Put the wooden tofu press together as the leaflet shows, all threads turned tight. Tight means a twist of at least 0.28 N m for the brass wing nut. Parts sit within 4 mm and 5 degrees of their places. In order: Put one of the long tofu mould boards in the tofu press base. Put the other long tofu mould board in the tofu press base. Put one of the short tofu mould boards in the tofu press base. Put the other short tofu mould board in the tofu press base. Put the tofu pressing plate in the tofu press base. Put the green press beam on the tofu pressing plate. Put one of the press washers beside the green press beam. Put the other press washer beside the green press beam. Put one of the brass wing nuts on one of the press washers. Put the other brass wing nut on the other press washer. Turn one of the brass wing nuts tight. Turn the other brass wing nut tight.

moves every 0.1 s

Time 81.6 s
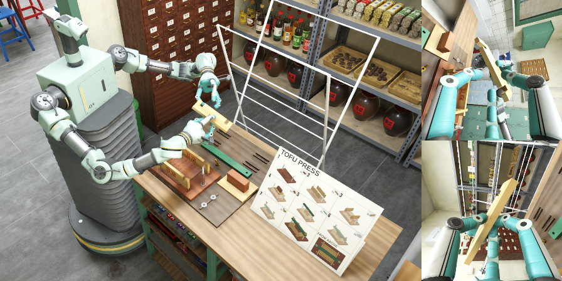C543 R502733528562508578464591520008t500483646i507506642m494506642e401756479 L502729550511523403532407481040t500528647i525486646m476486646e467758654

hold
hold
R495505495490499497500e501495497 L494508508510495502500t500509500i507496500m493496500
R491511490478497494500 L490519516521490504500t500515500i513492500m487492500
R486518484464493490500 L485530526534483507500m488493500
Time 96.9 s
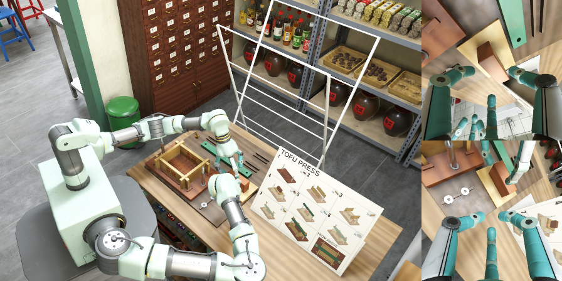C543 R522771464518583552597493478029t500478646i519511647m481511647e526731366 L526780501529591472569500572069t500543647i537479646m463478647e443746530

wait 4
L499499501
hold
hold
hold
L501507497
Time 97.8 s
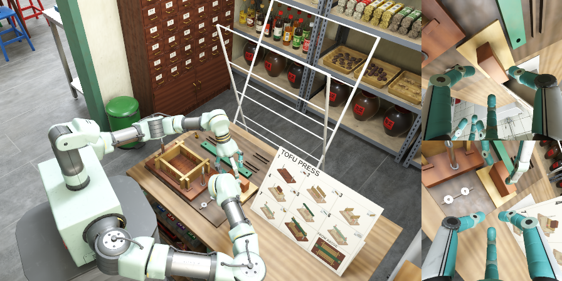C543 R522772464517583552597493478029t500478646i519511647m481511647e526731366 L526780501529591472569500572069t500543647i537479646m463478647e442746531

L503515494t500494499i493504499m507504499
L505521492t500496500i497501500m503502500
L505521493t500494499i494504499m507504499
L505517494t500486496i484509495m516510495
L504515495t500496499i496503499m504503499
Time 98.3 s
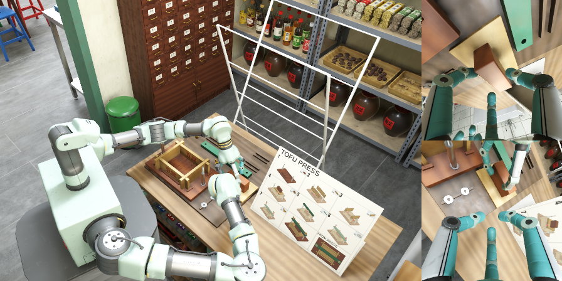C543 R522772464517584552597493478029t500478646i519511647m481511647e526731366 L528788499529591472569500572050t500534645i529484645m472484645e444750528

L502509497t500489497i487507496m513507496
L500505498t500506502i508496503m492495503
Lt500506503i510495504m491495504
Lt500505502i507498503m497500503
Lt500501501
